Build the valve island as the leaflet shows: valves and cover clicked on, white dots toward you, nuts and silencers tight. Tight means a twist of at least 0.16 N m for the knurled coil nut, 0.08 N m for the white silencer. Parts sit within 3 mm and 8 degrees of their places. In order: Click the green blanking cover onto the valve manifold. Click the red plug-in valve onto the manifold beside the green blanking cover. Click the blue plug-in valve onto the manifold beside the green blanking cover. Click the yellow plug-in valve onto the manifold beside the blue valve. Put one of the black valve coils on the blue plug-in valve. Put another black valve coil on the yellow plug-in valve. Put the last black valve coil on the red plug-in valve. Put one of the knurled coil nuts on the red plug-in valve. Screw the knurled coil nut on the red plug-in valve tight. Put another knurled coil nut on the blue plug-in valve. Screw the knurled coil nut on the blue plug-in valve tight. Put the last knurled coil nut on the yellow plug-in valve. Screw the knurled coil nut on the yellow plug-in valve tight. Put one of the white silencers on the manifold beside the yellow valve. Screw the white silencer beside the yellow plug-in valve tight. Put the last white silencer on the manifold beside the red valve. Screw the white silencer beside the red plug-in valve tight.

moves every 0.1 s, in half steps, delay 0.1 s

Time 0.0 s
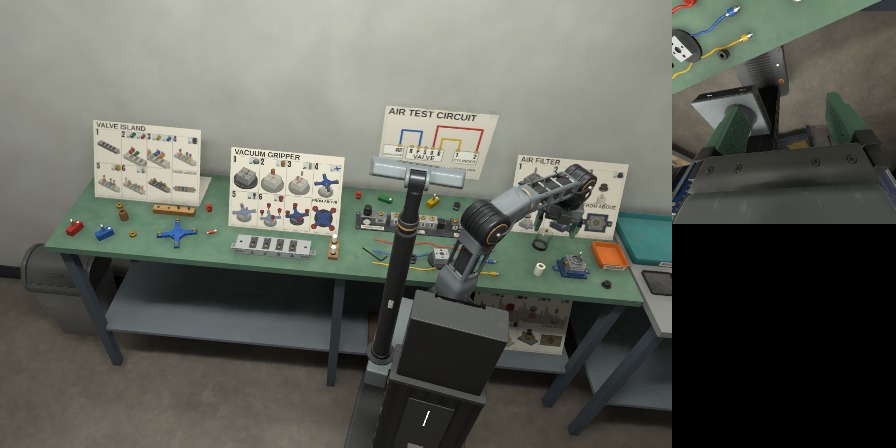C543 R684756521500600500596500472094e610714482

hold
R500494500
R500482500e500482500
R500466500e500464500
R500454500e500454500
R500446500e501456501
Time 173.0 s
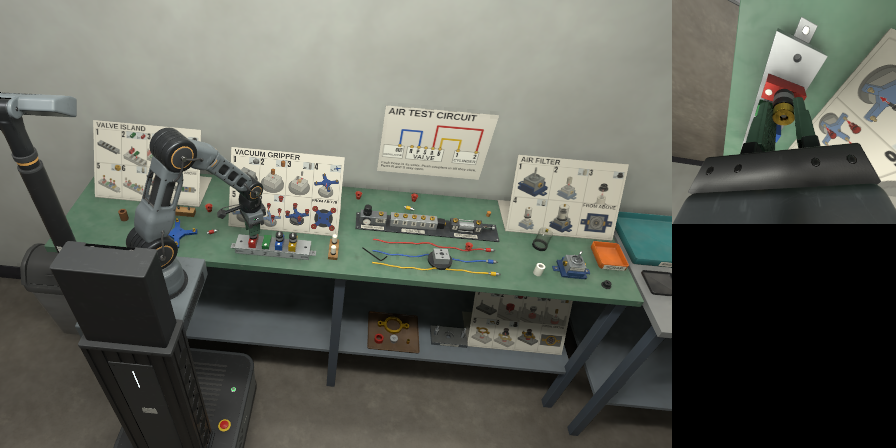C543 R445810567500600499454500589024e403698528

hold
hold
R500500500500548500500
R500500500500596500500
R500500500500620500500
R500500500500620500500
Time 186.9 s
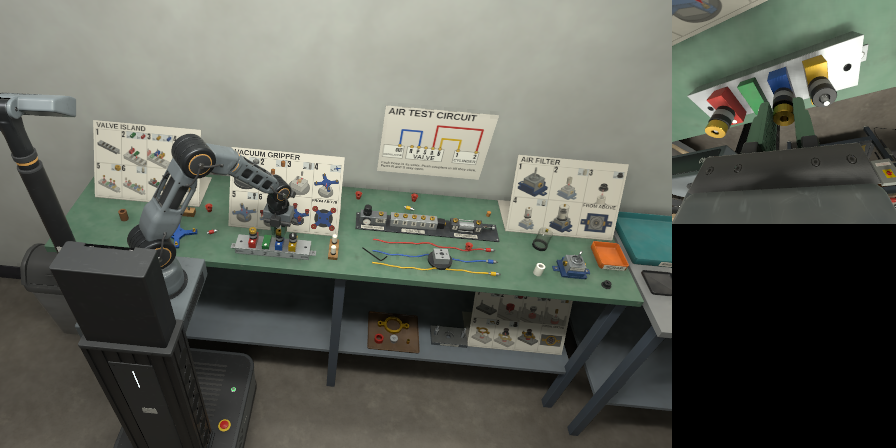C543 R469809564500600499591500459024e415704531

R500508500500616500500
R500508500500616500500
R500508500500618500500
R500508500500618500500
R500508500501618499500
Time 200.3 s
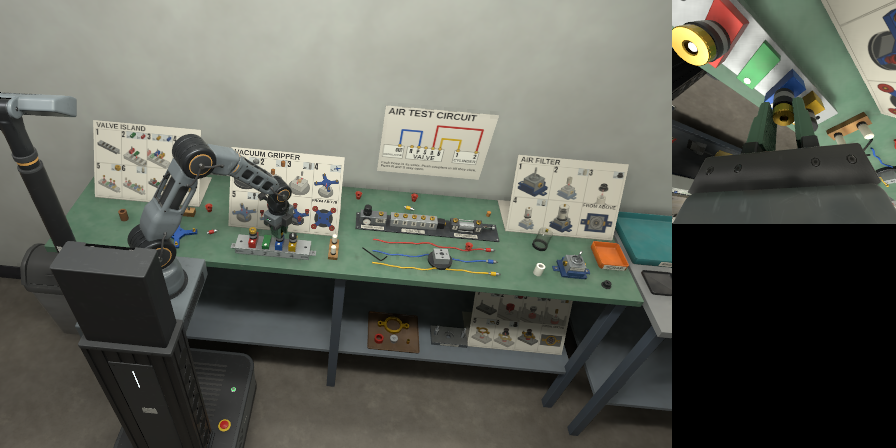C543 R469810564500600500579500561024e416704530

R500500500500622500500
R500500500500622500500
R500500500500622500500
R500500500500622500500
R501500501500622500500
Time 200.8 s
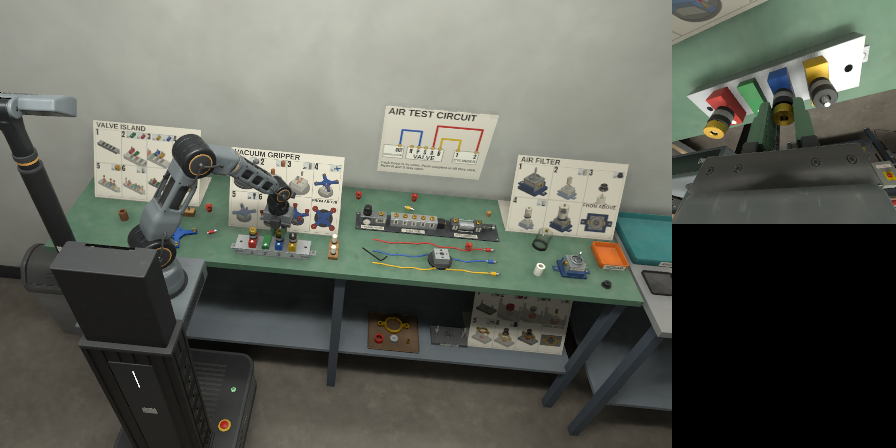C543 R469810564500600500590500457024e416704530

R501500501500624500500
R501500501500624500500
R501500501500622500500
R500500500499622499500
R500500500499622499500
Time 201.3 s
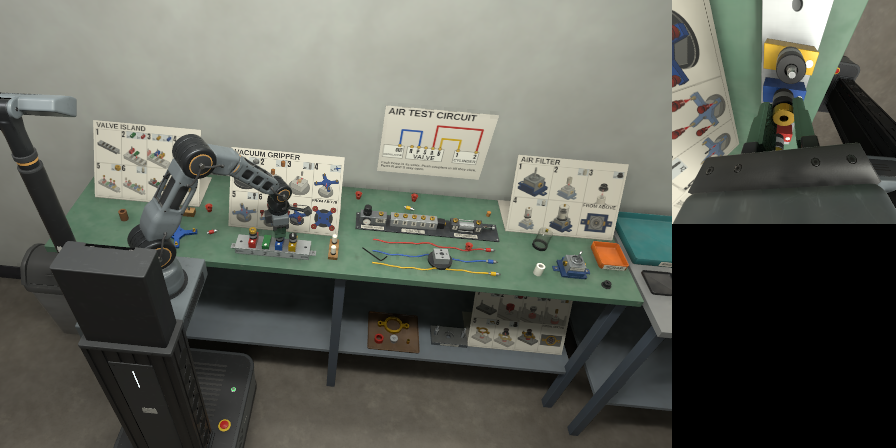C543 R469810564500600499501499400024e416704530

R500500500501622499500
R500500500501622499500
R500500500500622500500
R500500500500624500500
R500500500500624500500
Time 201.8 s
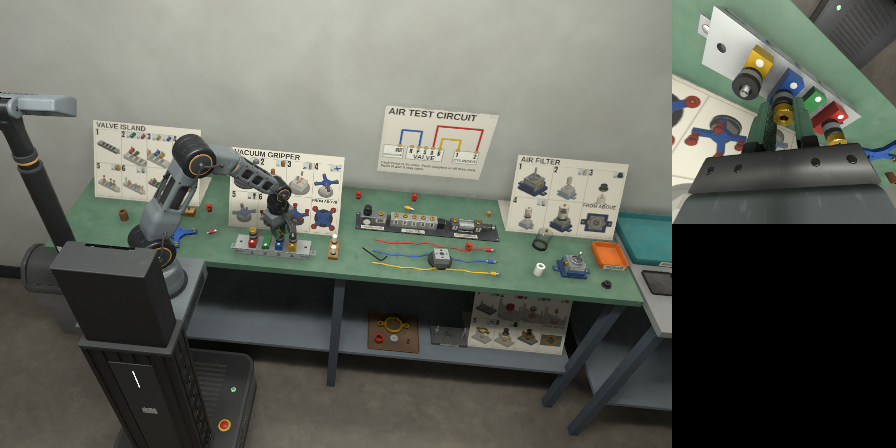C543 R469810564500600499411499454024e416704530

R500500500500622500500
R500500500500622500500
R500500500500622500500
R500500500500614500515
R500500500500574500507
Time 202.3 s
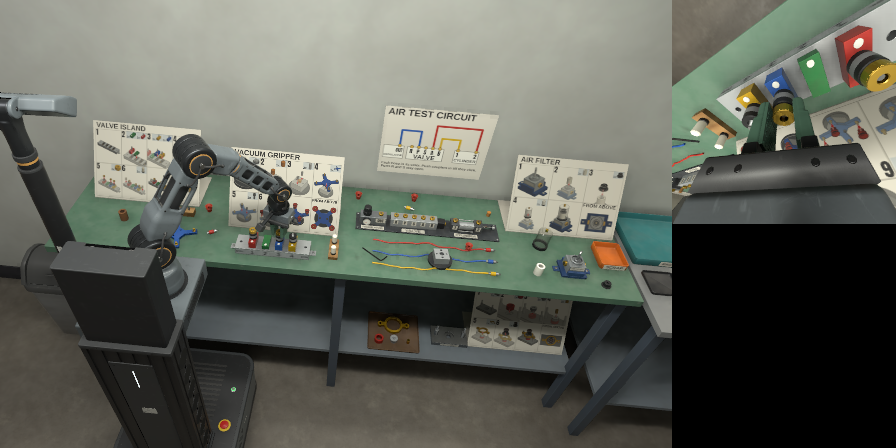C543 R469810564499600500418500557024e416704530

hold
R500500500499506499500
hold
hold
hold
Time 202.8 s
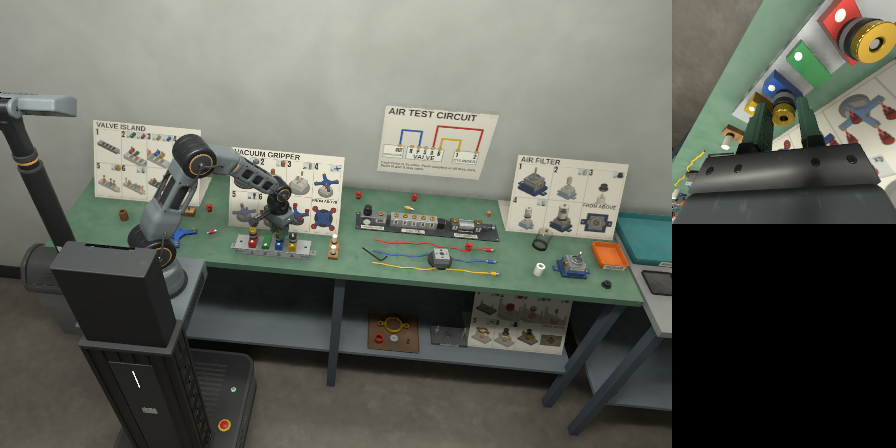C543 R469810564500600499426501568031e416704531

hold
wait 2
R500500500500450500500
R500500500500400500500
R500500500500378500500
R500500500500378500500
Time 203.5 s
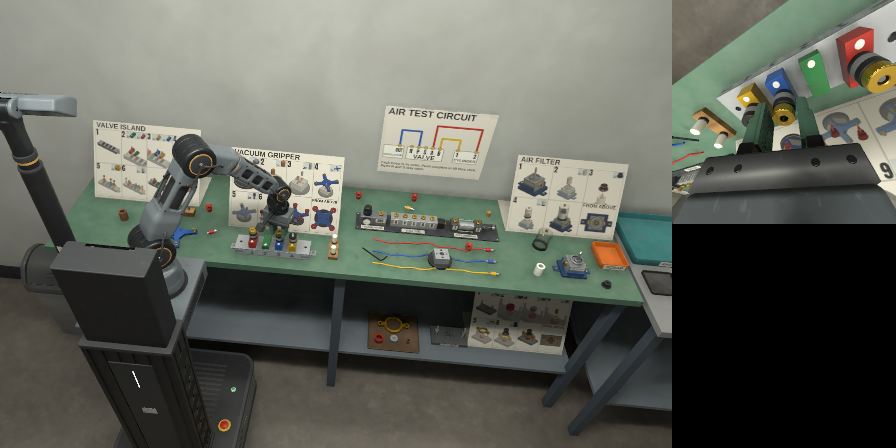C543 R469810564500600499404501528031e416704531

R500500500499378501500
R500500500499378501500
R500500500499378501500
R500500500501378501500
R500498500501378501500
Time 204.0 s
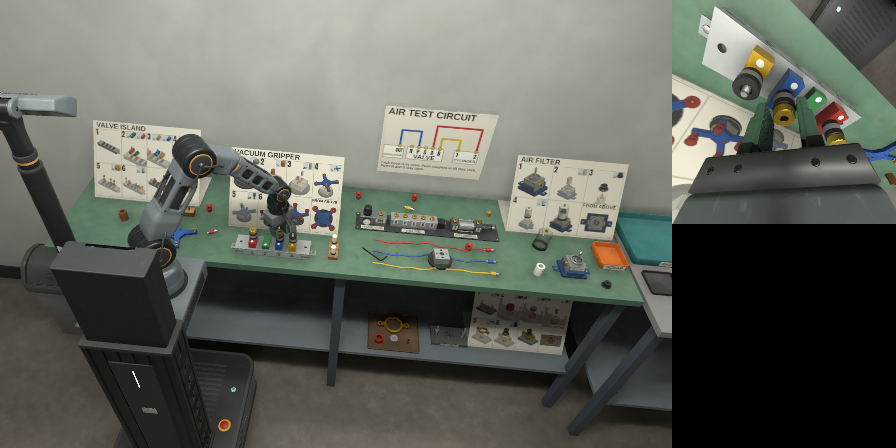C543 R469810564500600499440499420031e416704531

R500500500500378500500
R500500500500378500500
R500500500499378501500
R500500500500378500500
R500500500500376500500
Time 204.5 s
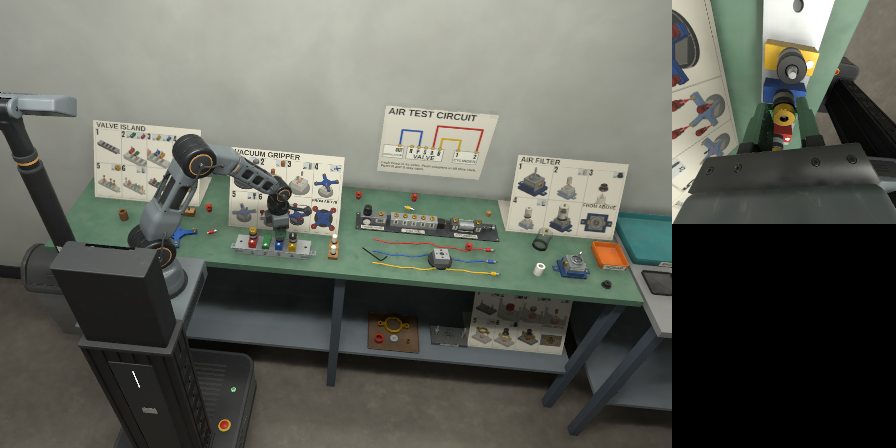C543 R469810564500600500545500411031e416704530

R500500500500376500500
R500500500500378500500
R500500500500378500500
R500500500500378500500
R500500500499378499500
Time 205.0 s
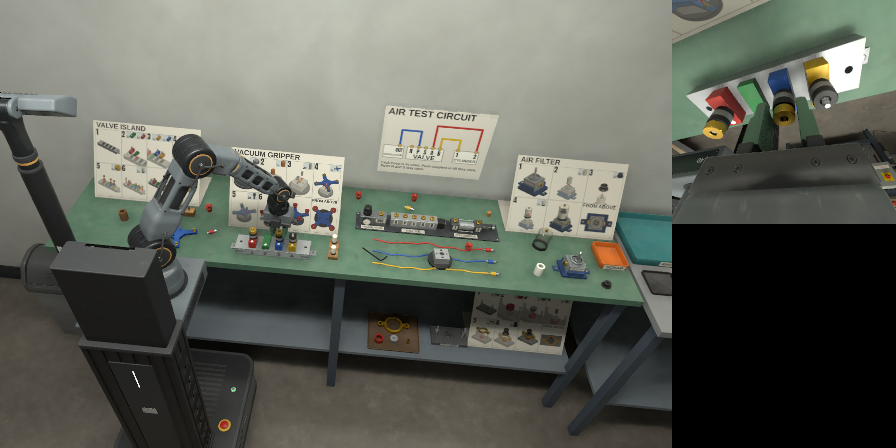C543 R469810564500600500600500501031e416704530

R500500500499378499500
R500498500500378500500
R500500500499378501500
R500500500499378501500
R500500500500378500500
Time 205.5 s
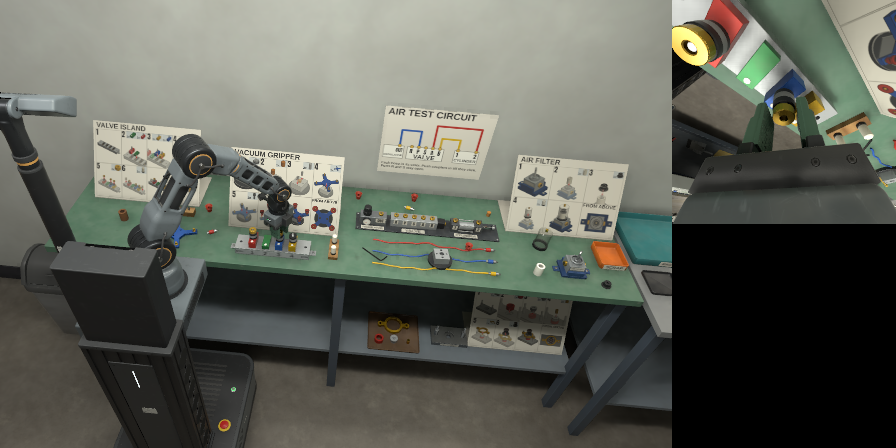C543 R469810564500600499544501590031e416704531

R500500500500378500500
R500500500500386500483
R500500500500426500500
hold
R500500500500496500500
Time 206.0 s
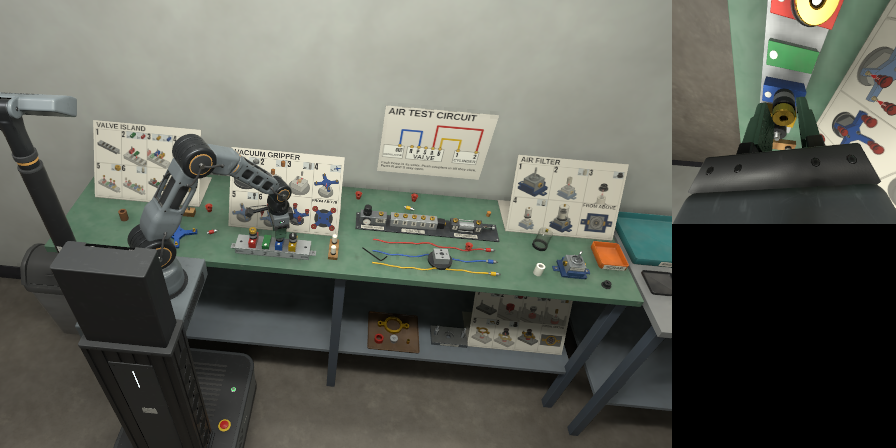C543 R469810564500600499469501595028e416704530

hold
hold
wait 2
R500500500500550500500
R500500500500598500500
R500500500500620500500
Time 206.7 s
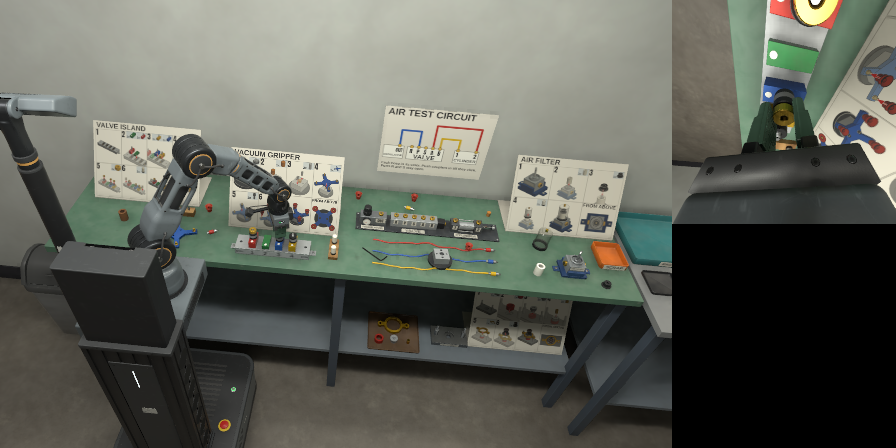C543 R469810564500600499481501598024e416704530

R500500500500622500500
R500500500500622500500
R500500500501622499500
R500500500501622499500
R500500500500624500500
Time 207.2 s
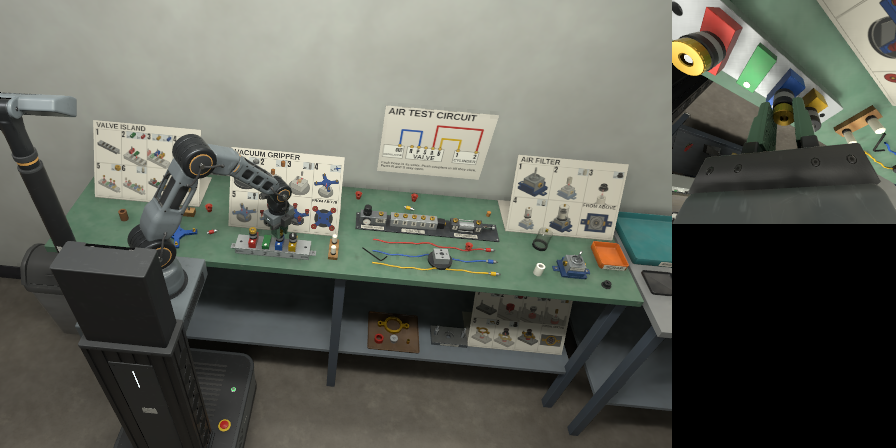C543 R469810564500600499585500552024e416704530

R500500500500624500500
R500500500500622500500
R500500500500622500500
R501500501500622500500
R501500501500622500500
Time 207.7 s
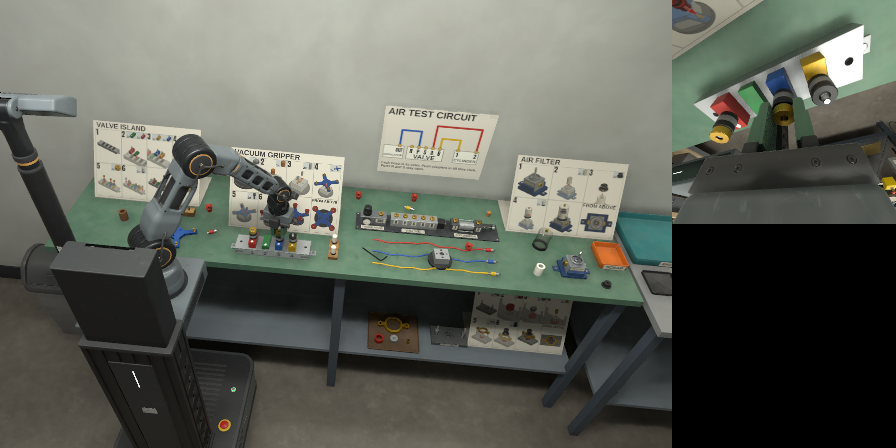C543 R469810564499600499585500447024e416704531

R500500500500622497500
R500500500500622497500
R500500500500624500500
R501500501500624500500
R500500500500622500500
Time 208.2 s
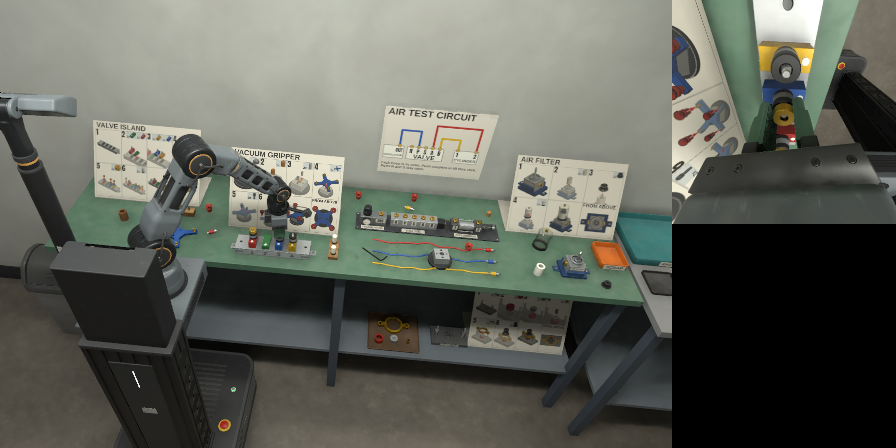C543 R469810564500600500490500400024e416704531

R500500500499622499500
R500500500500622500500
R500500500500622500500
R500500500500622500500
R500500500501622499500
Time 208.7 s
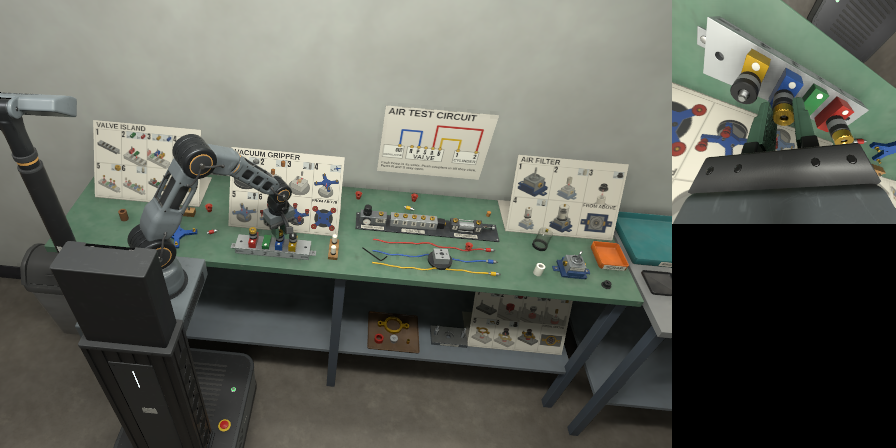C543 R469810564499600499407499463024e416704531

R500500500501622499500
R500500500500624500500
R500500500500616500515
R500500500500574500507
R500500500499528499500
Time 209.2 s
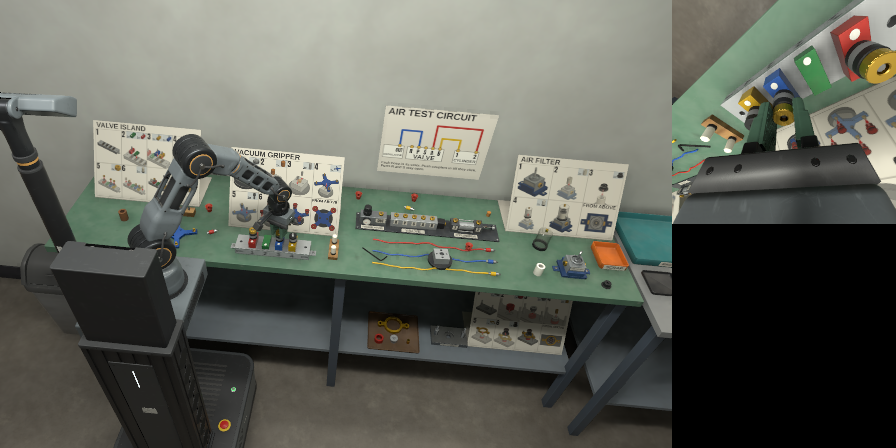C543 R469810564500600500422500563024e416704530

hold
hold
hold
hold
hold
R500500500500450500500
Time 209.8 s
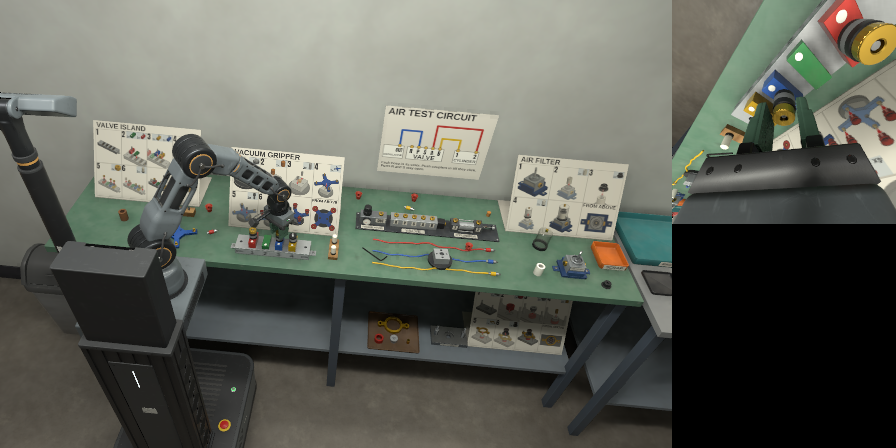C543 R469810564500600499426501567031e416704531

R500500500500402500500
R500500500500380500500
R500500500499378501500
R500500500499378501500
R500500500500378500500
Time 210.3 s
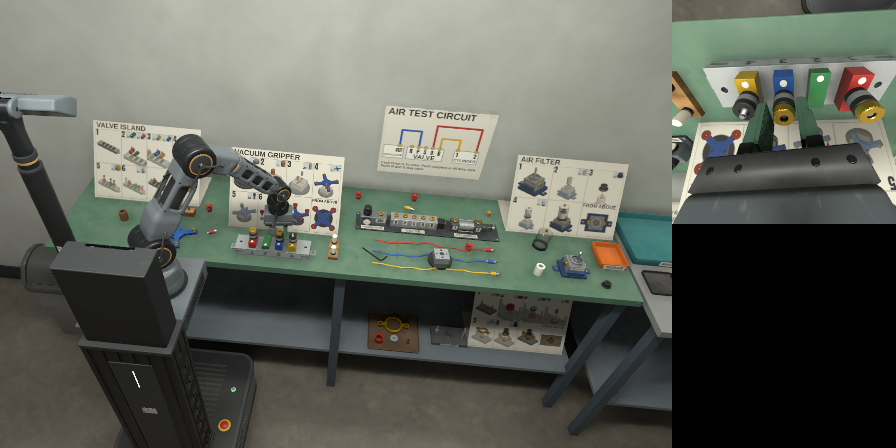C543 R469810564500600499404500474031e416704531

R500500500501376501500
R500500500499378501500
R500500500499378501500
R500500500500378500500
R500500500500376500500
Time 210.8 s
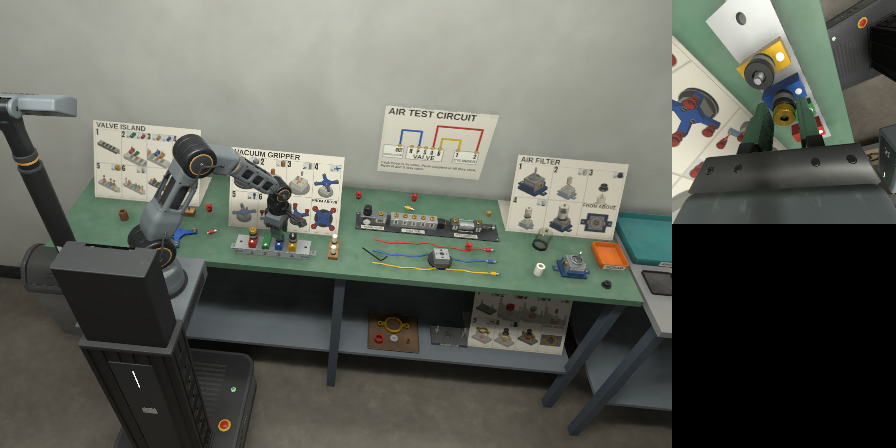C543 R469810564500600499470499405031e416704531

R500500500500378500500
R500500500500378500500
R500500500500378500500
R500500500499378501500
R500500500499378501500
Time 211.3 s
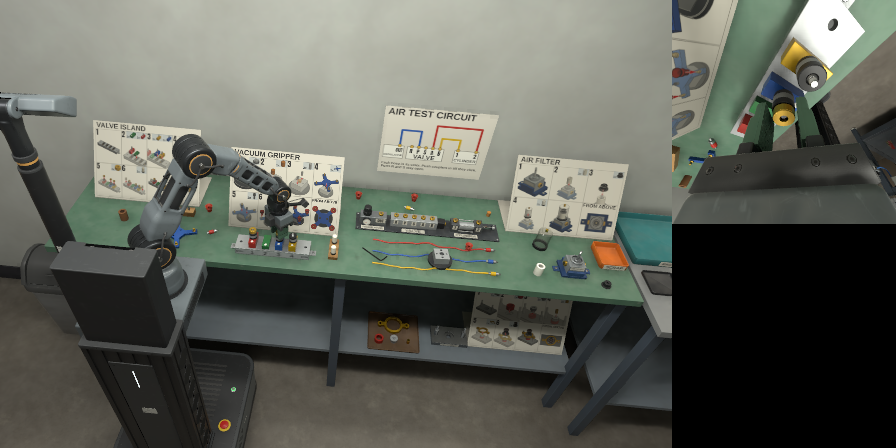C543 R469810564500600500579500439031e416704531

R500500500500378500500
R500498500500378500500
R500498500500378500500
R500500500500376500500
R500500500500376500500
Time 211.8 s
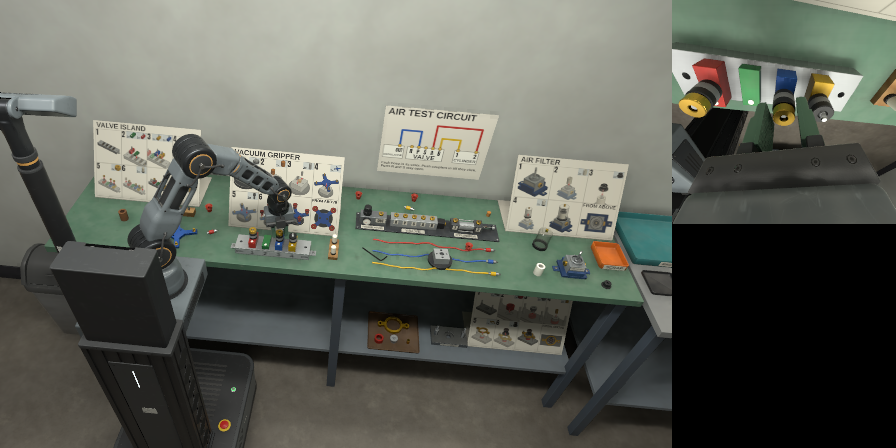C543 R469810564500600500590500544031e416704530

R500500500500378500500
R500500500500378500500
R500500500500378500500
R500500500500378500500
R500500500500386500483
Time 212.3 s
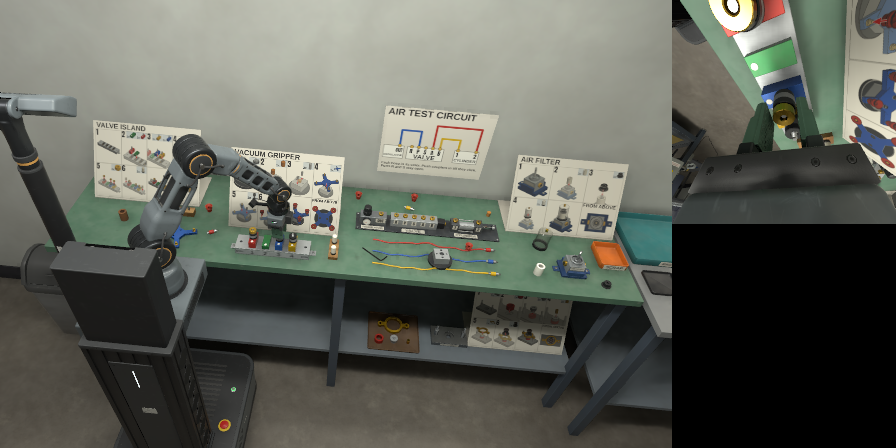C543 R469810564500600500512500599031e416704530

R500500500500426500500
hold
hold
R500500500500500500500
hold
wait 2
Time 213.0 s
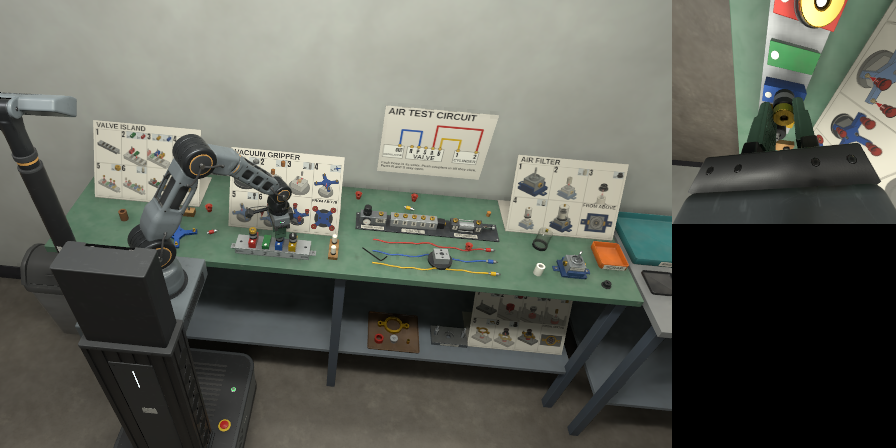C543 R469810564500600500469500595024e416704530

R500500500500546500500
R500500500500594500500
R500500500500616500500
R500500500500616500500
R500500500500616500500
